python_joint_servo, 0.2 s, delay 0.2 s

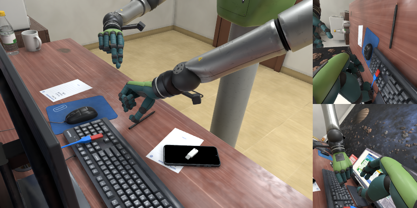R joints 51 25 -66 80 -48 26 102, 582 93 219, 19 70 -69, 20 66 73, 25, tips 15 27 124, 24 67 126, 6 67 126, -10 40 66, -21 39 59. L joints 87 54 -124 95 20 0 5, 604 241 116, 69 6 -72, -7 100 2, 16, tips 17 -25 106, 17 -68 107, 6 -44 74, -10 -40 66, -22 -40 59. Camera 761 808 558, -33 -76 -56, -92 38 4
right.servo_j([0.896, 0.428, -1.151, 1.405, -0.839, 0.457, 1.782])
right.gripper.move(0.025)
right.move_thumb(0.015, 0.027, 0.124)
right.move_index(0.024, 0.067, 0.126)
right.move_middle(0.006, 0.067, 0.126)
right.move_ring(-0.010, 0.040, 0.066)
right.move_little(-0.021, 0.039, 0.059)
left.servo_j([1.510, 0.949, -2.160, 1.654, 0.347, 0.002, 0.089])
left.gripper.move(0.016)
left.move_thumb(0.017, -0.025, 0.106)
left.move_index(0.017, -0.068, 0.107)
left.move_middle(0.006, -0.044, 0.074)
left.move_ring(-0.010, -0.040, 0.066)
left.move_little(-0.022, -0.040, 0.059)

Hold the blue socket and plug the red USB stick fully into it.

finish()
